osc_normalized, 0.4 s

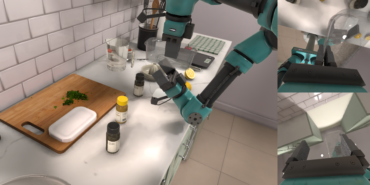R 689 -114 211, 69 17 71, -25 97 1, 94. L 632 -39 313, 1 -6 -100, 17 -98 6, 7. Camera 415 563 566, 39 -74 -54, -85 -51 10

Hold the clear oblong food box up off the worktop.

[0.026, 0.129, 0.002, 0.000, 0.000, 0.000, -1.00, -0.035, -0.130, -0.058, 0.001, 0.003, 0.081, 0.91]
